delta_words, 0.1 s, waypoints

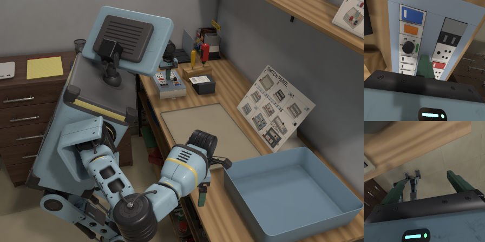R 87 834 749, 0 100 0, 13 0 -99, 110. L -50 954 1763, 0 100 1, -96 0 -30, 0. Base. Camera 1027, 2 59 81, 100 -4 0

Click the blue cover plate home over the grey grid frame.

R right 0 tipaway 0 L down 2 ccw 1 B500500500
